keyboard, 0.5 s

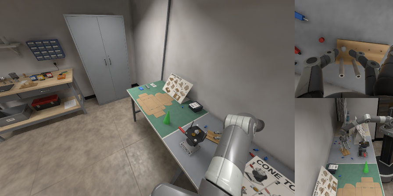R 726 841 431, -4 100 2, -86 -4 52, 28, tips 0 -26 176, 30 125 157, 0 25 178, -30 125 157. Base. Camera 903, 0 62 79, 100 0 0

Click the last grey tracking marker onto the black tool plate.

> d1 f22 x1
